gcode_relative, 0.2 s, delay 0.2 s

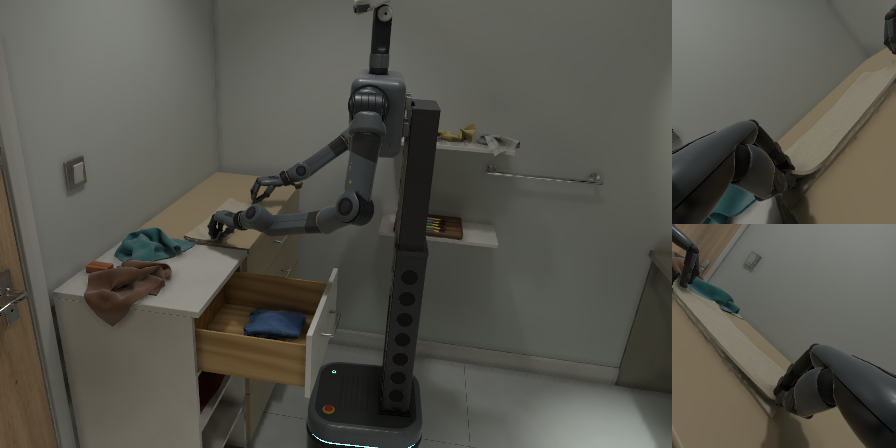R 512 -234 979, 47 15 -87, 83 26 50, 0, tips 16 46 123, 24 54 125, 6 48 125, -13 47 121. L 558 130 982, 45 -23 -86, -77 39 -51, 0, tips 16 -37 124, 24 -52 125, 6 -50 125, -13 -47 121. Base. Camera 37 1776 1735, 6 -92 -38, -99 -9 5

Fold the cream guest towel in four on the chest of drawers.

T1 G91 G1 X0.3 Y0.1 Z0.0 A0.0 B0.0 C0.0 S2.9
T1 M100 (thumb) -2.0 -24.2 6.0
T1 M100 (index) 2.0 17.9 4.0
T1 M100 (middle) 0.0 14.5 2.6
T1 M100 (ring) -1.3 11.5 0.6
T2 G91 G1 X0.0 Y0.0 Z0.0 A0.0 B0.0 C0.0 S3.5
T2 M100 (thumb) -1.5 23.5 6.0
T2 M100 (index) 1.5 -20.0 4.1
T2 M100 (middle) 0.0 -17.7 2.5
T2 M100 (ring) -1.3 -13.0 1.0
